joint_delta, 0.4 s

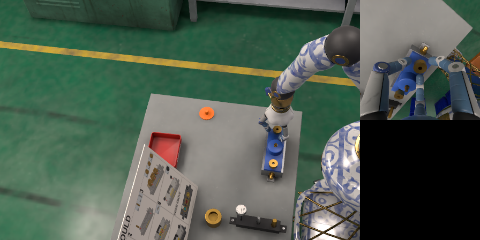R joints 2 29 -13 133 19 21 148, 379 -82 75, -1 0 -100, -100 0 1, 43, tips 0 -29 147, 26 14 147, -26 15 147. Torso joints 582. Base. Camera 417 793 1558, 17 -50 -85, -98 -19 -9

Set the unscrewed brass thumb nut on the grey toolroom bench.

R485504487497511503530498t500503500i498499500m502499500
